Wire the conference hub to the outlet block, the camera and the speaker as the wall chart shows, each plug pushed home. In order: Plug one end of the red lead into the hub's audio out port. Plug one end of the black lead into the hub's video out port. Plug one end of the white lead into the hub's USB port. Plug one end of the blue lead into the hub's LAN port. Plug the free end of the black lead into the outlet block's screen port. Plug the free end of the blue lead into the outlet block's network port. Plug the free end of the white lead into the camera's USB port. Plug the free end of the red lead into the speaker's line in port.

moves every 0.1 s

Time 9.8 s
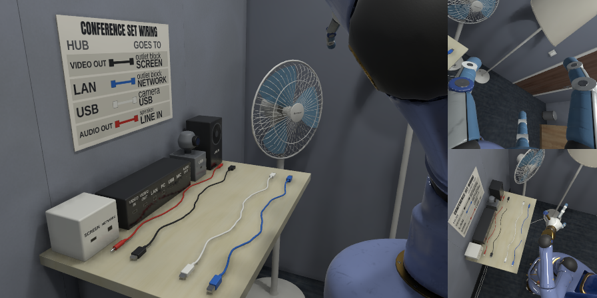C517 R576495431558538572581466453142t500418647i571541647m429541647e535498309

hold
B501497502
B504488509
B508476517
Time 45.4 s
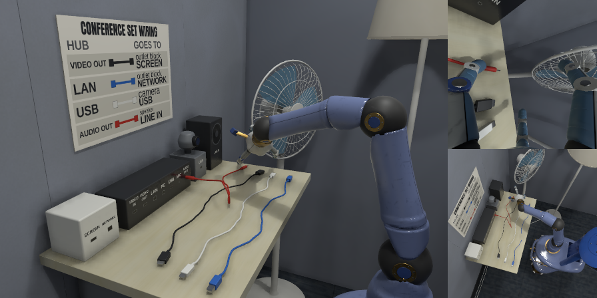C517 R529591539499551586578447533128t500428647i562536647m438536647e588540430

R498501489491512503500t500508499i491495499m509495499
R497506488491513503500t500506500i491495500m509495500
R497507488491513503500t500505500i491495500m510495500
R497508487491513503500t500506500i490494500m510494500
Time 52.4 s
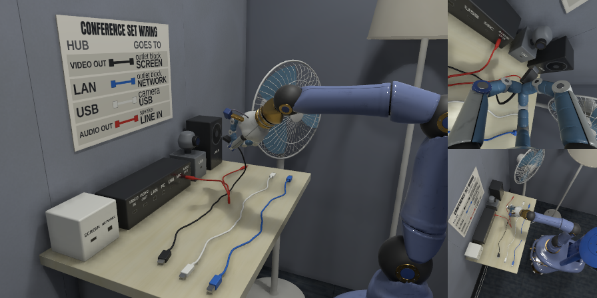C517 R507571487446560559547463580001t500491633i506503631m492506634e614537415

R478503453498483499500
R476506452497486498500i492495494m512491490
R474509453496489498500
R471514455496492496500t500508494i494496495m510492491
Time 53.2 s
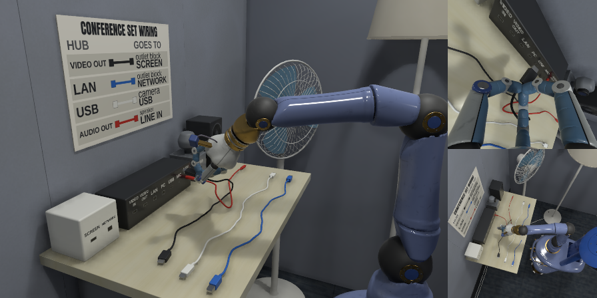C517 R483583449442572537521469593001t500491633i506503631m493506634e600537418

R465533478495500492500i495497496
R467531485495499493500
R470528491496499495500
R476521497497500497500i494497496m509493492
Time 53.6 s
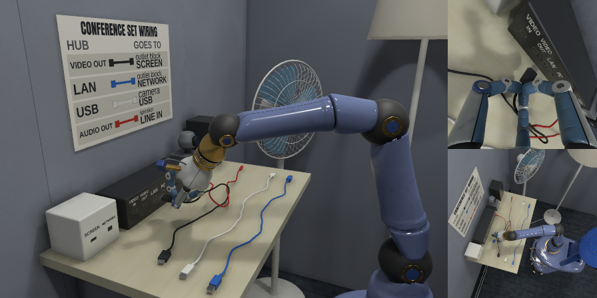C517 R469597443450581532517473595001t500491633i506503631m493506634e582540420

R482515499498500498500i493496495m510492491
R490508501i494497496m509493492
R494504502i495497496
hold
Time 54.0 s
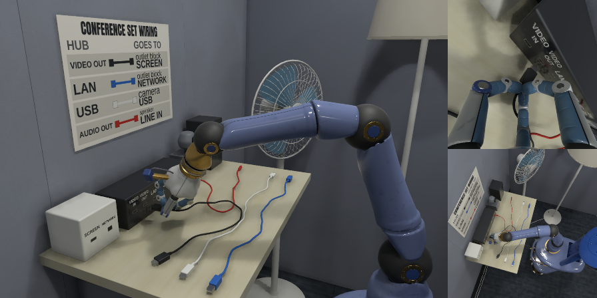C517 R464601442452582530517475595001t500491633i506503631m493506634e575543421

hold
hold
hold
hold
R498500501500502500500
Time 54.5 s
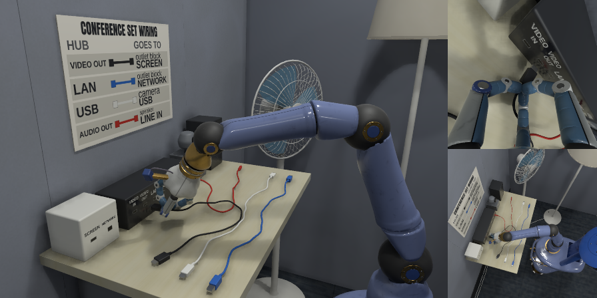C517 R464601443451582530517475595001t500491633i506503631m493506634e575543421

R495500502500504500500
R494500502500505500500
R494500502500505500500
R494500503
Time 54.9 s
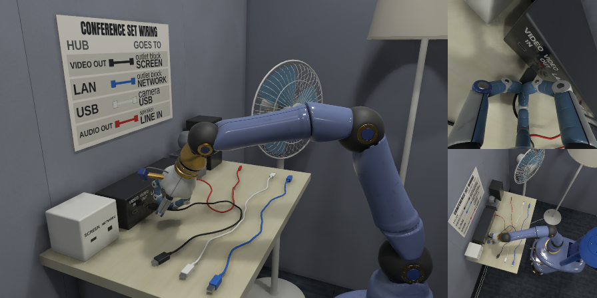C517 R461602444454582533523475594001t500491633i506503631m493506634e571544421

R494500503500501500500
R494500502
R494500502
R493500503i494497496
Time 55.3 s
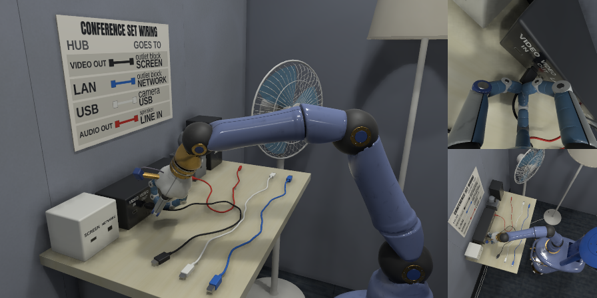C517 R459602444454582534524475594001t500491633i506503631m493506634e569545421

R492500504i493496495m510492491
R492500504t500508494m512492490
R493501504t500509494i492495494
R496500503m512492490
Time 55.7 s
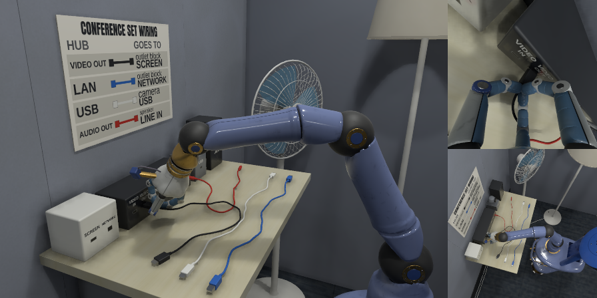C517 R457601445454582534524475594001t500491633i505503631m492506634e567546422

R497500502
R500501501
R503501500
R503501499
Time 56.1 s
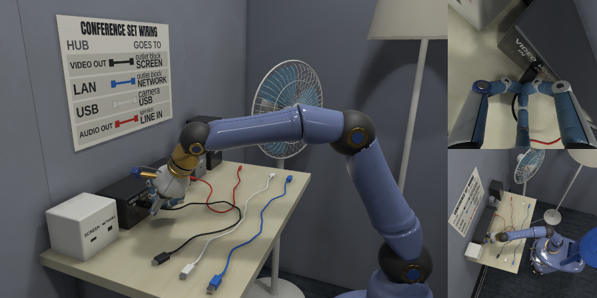C517 R458602445454582534524475594001t500491634i505503631m492506634e568546422

hold
R502500500
hold
hold
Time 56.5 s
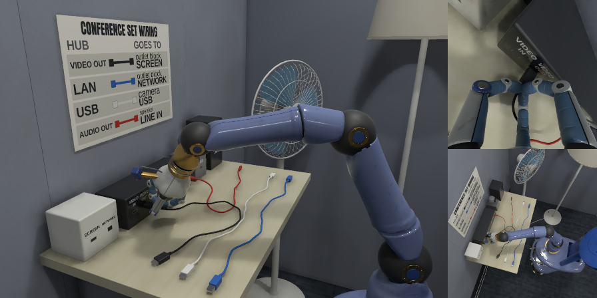C517 R458602445454582534524475594000t500491634i505503631m493506634e568546422

R501500500t500505495i496498496m508494492
Rt500498498i503502500m500498497
R502499499t500494499i507504501m495501498
R504498498t500493500i508505502m493502499
hold
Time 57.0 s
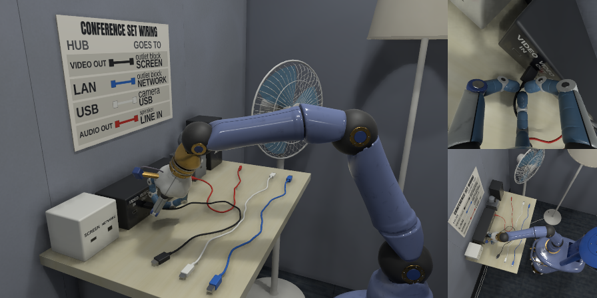C517 R459601445454582534524475594013t500485633i512507632m488507632e569545421

Rt500498500i503502501m497501501
hold
hold
R502499499
R504497498501500501500t500497500i502501500m498502500
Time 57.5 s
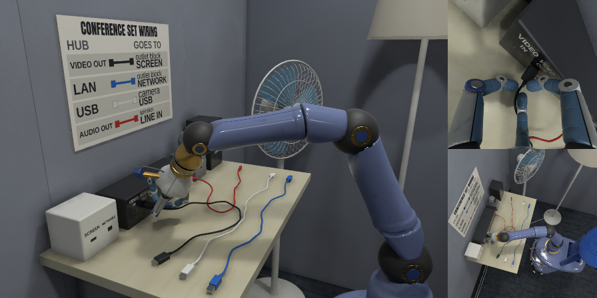C517 R460601444454582534524475594016t500484632i514508632m486508633e569545421

R507493497503499503500i503502500m497502500
R510490495505498505500
R514485494507498507500
R516481493508497508500
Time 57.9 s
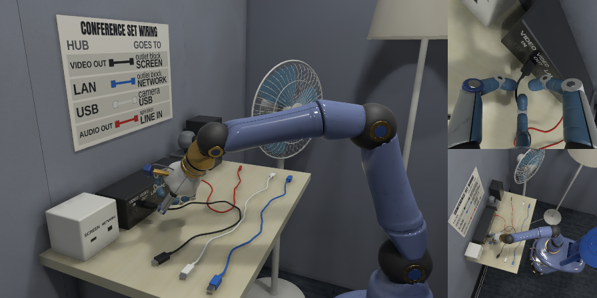C517 R464596442446575539524469592022t500481632i516510632m483509633e577542419

R515482492508495507500
R513485491507493506500
R511490489505490504500
R511494488502486502500
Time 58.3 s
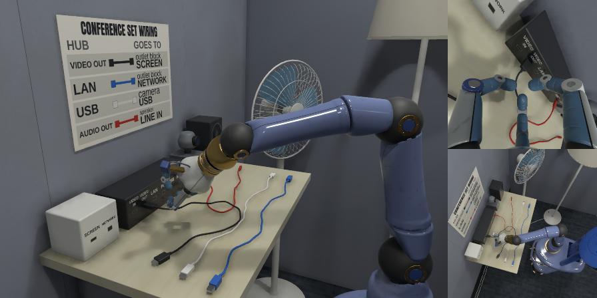C517 R469590438436567538514462591022t500481632i517510633m483510633e589539417

R509498487501482501500
R508500487500481500500
R508500486499480499500
R508500486499480500500
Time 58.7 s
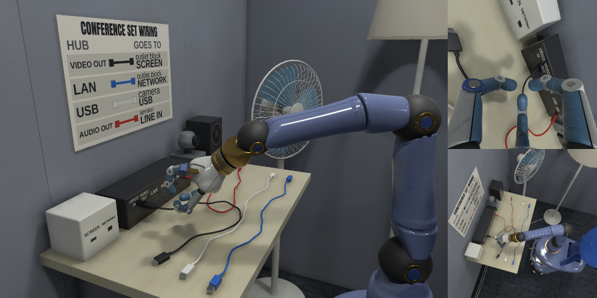C517 R473590432427566519489462592023t500481632i517510633m483510633e598537417

R508499486500480500500
R508500486500480500500
R508500485499479500500
R507500485499479499500
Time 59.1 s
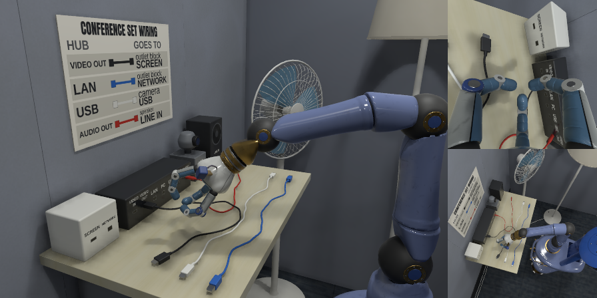C517 R476590425425566497463462585023t500481632i517510633m483510633e603537418

R507500486499480499500
R507500485500480499500
R507499485500479498500
R506499485500479497500
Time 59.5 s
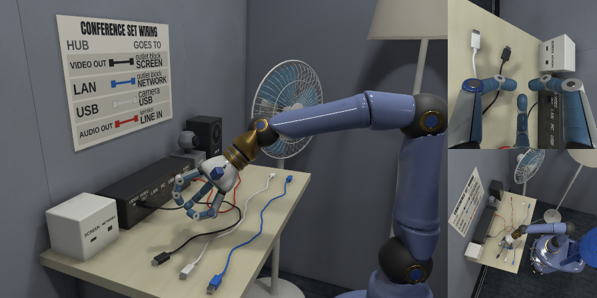C517 R479590418430567476440462570023t500481632i517510633m483510633e603537419

R506500486501480496500
R507500485502480496500
R506501486502480495500
R506503486503481495500
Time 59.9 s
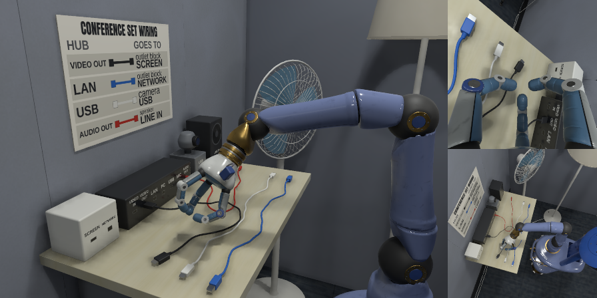C517 R482590412444572460420465549023t500481632i517510633m483510633e597537419

R506506486504481494500
R506509486505481494500
R505513486505481494500
R506516486505482495500
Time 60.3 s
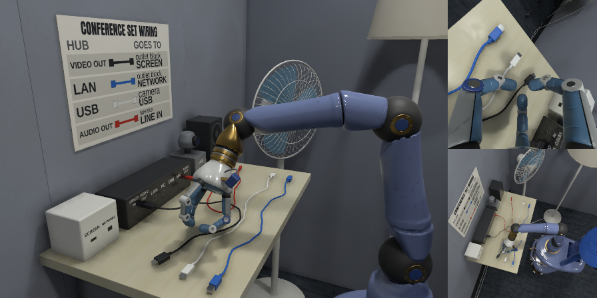C517 R485595405462579452408469522023t500481632i517510633m483510633e589538419

R505517487505484496500
R505516488504485497500
R503512491502489498500
R502508495501493498500
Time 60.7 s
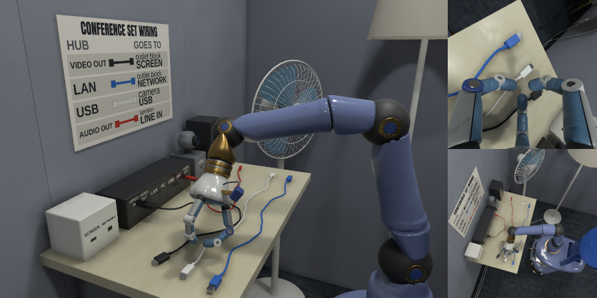C517 R487601401474583450404472503023t500481632i517510633m483510633e584540419

R501503498501497499500
hold
hold
hold
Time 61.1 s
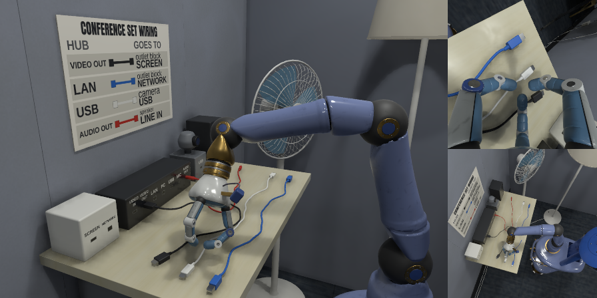C517 R487601400476583450404472501023t500481632i517510633m483510633e583540419

R499502498500503500500
R498504496500506500500
R496507493500510500500
R495510491500514501500
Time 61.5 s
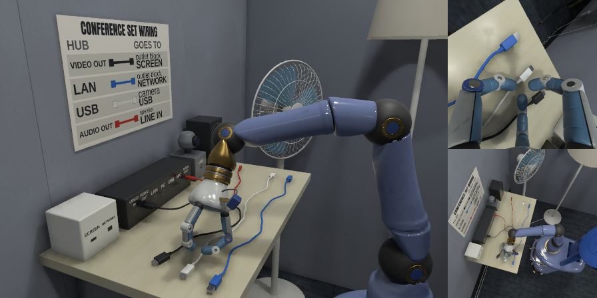C517 R486604398470583453405473512023t500481632i517510633m483510633e584540419

R495511492500513501500
R496511494500510500500
R497511496
R499510497
